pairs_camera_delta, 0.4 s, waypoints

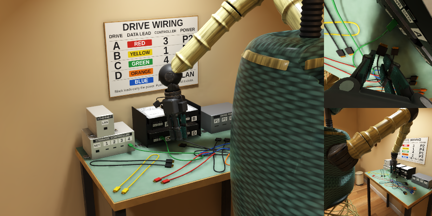R 64 101 1490, 15 97 21, 61 -26 75, 23. Base. Camera 619, -3 -95 -30

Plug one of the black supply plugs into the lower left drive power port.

position x=-60 y=+5 z=+1 rotation rx=+0.1 ry=+22.8 rz=+7.0 grip=-9 | base forward=+0 left=+0 turn_left=+0.0
